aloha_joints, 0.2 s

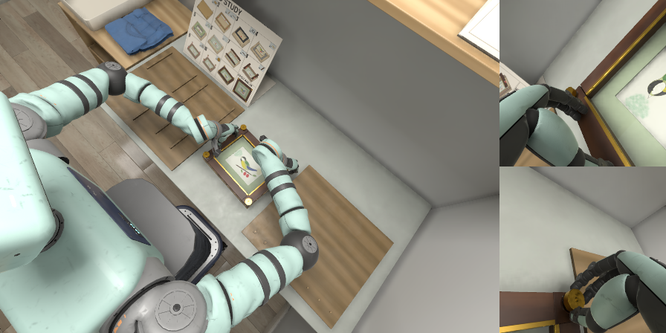R joints 60 35 -70 85 66 -110 146, 540 -173 54, 0 1 -100, 69 -72 0, 12, tips 5 28 103, 21 53 105, 2 50 104. L joints 59 37 -76 102 48 -85 107, 479 68 50, 1 0 -100, -100 8 -1, 63, tips 13 -1 104, 20 -76 105, 6 -77 105. Torso joints 299. Base. Camera 183 -228 871, 31 18 -93, 68 -73 8
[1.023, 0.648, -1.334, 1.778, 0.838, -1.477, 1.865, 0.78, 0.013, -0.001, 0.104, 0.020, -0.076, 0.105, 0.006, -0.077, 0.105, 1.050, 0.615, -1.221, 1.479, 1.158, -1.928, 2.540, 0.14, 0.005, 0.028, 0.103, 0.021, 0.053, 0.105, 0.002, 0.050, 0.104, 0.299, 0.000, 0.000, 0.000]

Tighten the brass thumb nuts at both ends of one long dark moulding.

[1.021, 0.644, -1.338, 1.758, 0.844, -1.455, 1.849, 0.82, 0.013, 0.000, 0.104, 0.020, -0.076, 0.105, 0.006, -0.083, 0.107, 1.057, 0.572, -1.206, 1.422, 1.209, -2.012, 2.635, 0.01, 0.020, 0.058, 0.087, 0.017, 0.038, 0.099, 0.005, 0.038, 0.098, 0.299, 0.000, 0.000, 0.000]
